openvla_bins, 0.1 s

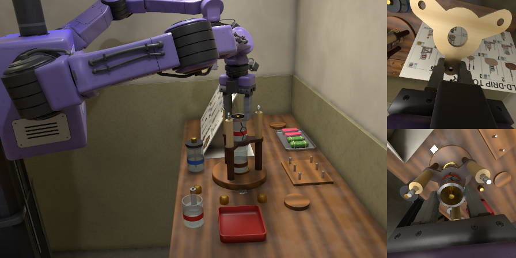R 134 -43 1012, 7 93 36, 86 13 -50, 52. L 72 -233 1231, 7 93 36, 2 -36 93, 29. Camera 541, -7 -93 -36

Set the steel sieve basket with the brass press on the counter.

128 122 126 128 128 128 124 128 128 128 128 128 128 41
